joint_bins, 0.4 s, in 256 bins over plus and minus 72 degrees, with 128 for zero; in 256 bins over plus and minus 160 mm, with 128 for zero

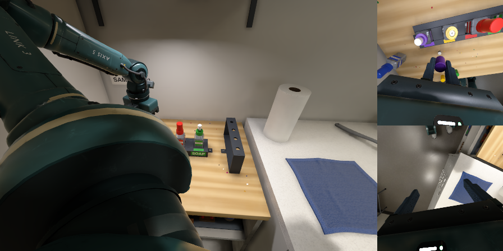R joints 123 33 -95 101 -60 97 -111, 401 -111 1240, 0 0 -100, 0 100 0, 110. L joints 33 133 -70 116 -65 53 13, 173 566 1042, 0 0 -100, 52 -85 0, 24. Torso joints 477. Base. Head 60 38. Camera 72 75 1418, 40 68 -61, 87 -50 0

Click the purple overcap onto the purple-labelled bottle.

128 128 128 128 128 128 128 255 130 122 127 105 136 137 115 47 128 128 128 128 128 128
